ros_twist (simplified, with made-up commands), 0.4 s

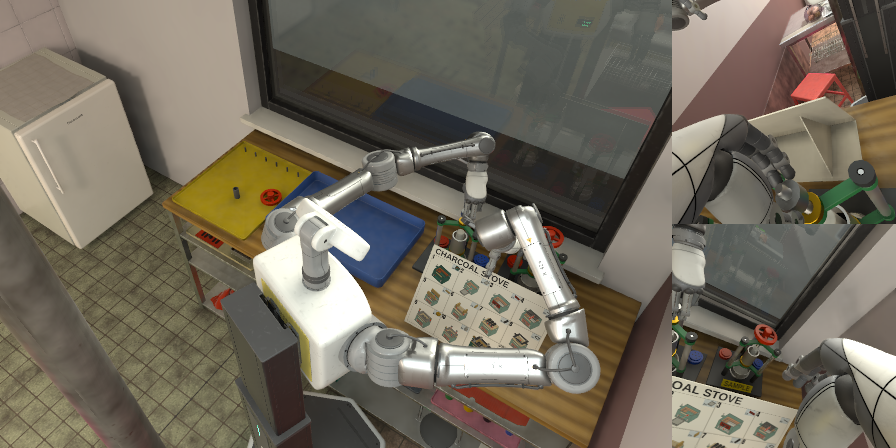R 533 -179 1254, 0 0 -100, 100 0 0, 104, tips 9 -10 133, 25 112 135, 6 113 135, -11 113 131. L 729 113 1074, 0 0 -100, 63 78 1, 32, tips 15 -26 133, 25 -75 135, 7 -75 135, -11 -44 62. Base. Camera -354 -675 2407, 39 55 -74, 82 -58 -1

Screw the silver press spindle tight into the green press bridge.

right_twist: {linear: {x: 0.000, y: 0.001, z: 0.000}, angular: {x: 0.00, y: 0.00, z: 0.00}}
right_gripper: {position: 0.104}
right_thumb: {thumb_x: 0.000, thumb_y: 0.000, thumb_z: 0.000}
right_index: {index_x: 0.000, index_y: 0.000, index_z: 0.000}
right_middle: {middle_x: 0.000, middle_y: 0.000, middle_z: 0.000}
right_ring: {ring_x: 0.000, ring_y: 0.000, ring_z: 0.000}
left_twist: {linear: {x: -0.003, y: 0.001, z: 0.002}, angular: {x: -0.01, y: -0.01, z: 1.46}}
left_gripper: {position: 0.032}
left_thumb: {thumb_x: 0.000, thumb_y: 0.000, thumb_z: 0.000}
left_index: {index_x: 0.000, index_y: 0.000, index_z: 0.000}
left_middle: {middle_x: 0.000, middle_y: 0.000, middle_z: 0.000}
left_ring: {ring_x: 0.000, ring_y: 0.000, ring_z: 0.000}
cmd_vel: {linear: {x: 0.000, y: 0.000}, angular: {z: 0.000}}
